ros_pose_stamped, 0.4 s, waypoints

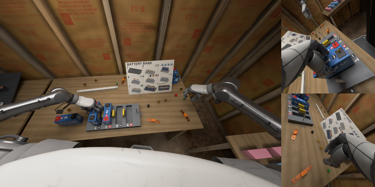R 507 -300 194, 0 0 -100, 55 83 0, 21, tips 15 32 134, 26 69 135, 7 70 135, -11 43 71. L 375 366 133, 0 0 -100, -18 98 0, 44, tips 14 -20 134, 25 -81 136, 6 -81 135, -11 -47 60. Base. Head 5 55. Camera 126 8 759, 57 5 -82, 9 -100 0
right_pose: {position: {x: 0.5071, y: -0.3005, z: 0.1937}, orientation: {x: 0.288, y: 0.958, z: 0.001, w: 0.000}}
right_gripper: {position: 0.0214}
right_thumb: {thumb_x: 0.0155, thumb_y: 0.0317, thumb_z: 0.1339}
right_index: {index_x: 0.0259, index_y: 0.0692, index_z: 0.1349}
right_middle: {middle_x: 0.0067, middle_y: 0.0695, middle_z: 0.1348}
right_ring: {ring_x: -0.0110, ring_y: 0.0435, ring_z: 0.0709}
left_pose: {position: {x: 0.3753, y: 0.3664, z: 0.1326}, orientation: {x: -0.090, y: 0.996, z: -0.001, w: 0.001}}
left_gripper: {position: 0.0440}
left_thumb: {thumb_x: 0.0136, thumb_y: -0.0204, thumb_z: 0.1339}
left_index: {index_x: 0.0251, index_y: -0.0806, index_z: 0.1356}
left_middle: {middle_x: 0.0058, middle_y: -0.0806, middle_z: 0.1354}
left_ring: {ring_x: -0.0108, ring_y: -0.0471, ring_z: 0.0601}
base: {forward: 0.0000, left: 0.0000, turn_left: 0.000}
head: {pan: 0.093, tilt: 0.961}

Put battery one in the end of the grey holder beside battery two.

right_pose: {position: {x: 0.5071, y: -0.3003, z: 0.1933}, orientation: {x: 0.286, y: 0.958, z: -0.001, w: 0.001}}
right_gripper: {position: 0.0211}
right_thumb: {thumb_x: 0.0156, thumb_y: 0.0323, thumb_z: 0.1339}
right_index: {index_x: 0.0258, index_y: 0.0690, index_z: 0.1349}
right_middle: {middle_x: 0.0077, middle_y: 0.0687, middle_z: 0.1348}
right_ring: {ring_x: -0.0110, ring_y: 0.0436, ring_z: 0.0706}
left_pose: {position: {x: 0.3753, y: 0.3664, z: 0.1086}, orientation: {x: -0.095, y: 0.995, z: 0.000, w: -0.002}}
left_gripper: {position: 0.0303}
left_thumb: {thumb_x: 0.0206, thumb_y: -0.0764, thumb_z: 0.1078}
left_index: {index_x: 0.0224, index_y: -0.0496, index_z: 0.1256}
left_middle: {middle_x: 0.0057, middle_y: -0.0519, middle_z: 0.1230}
left_ring: {ring_x: -0.0108, ring_y: -0.0471, ring_z: 0.0602}
base: {forward: -0.0002, left: 0.0001, turn_left: 0.000}
head: {pan: 0.095, tilt: 0.961}
